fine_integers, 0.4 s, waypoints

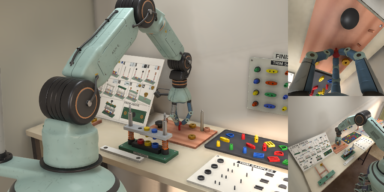R 557 -143 52, 0 1 -100, 95 -31 0, 16, tips 0 -16 146, 15 8 146, -14 7 146. Base. Camera -826 -505 610, 89 33 -30, 34 -94 -3
55727,-14260,5213,-25392,-18415,-82,1596,0,-1559,14585,1455,791,14608,-1396,740,14615,0,0,0

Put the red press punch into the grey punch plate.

51040,-11866,10307,-27678,-14815,-117,147,0,-704,14191,172,117,13922,-103,56,13924,-42,23,-1
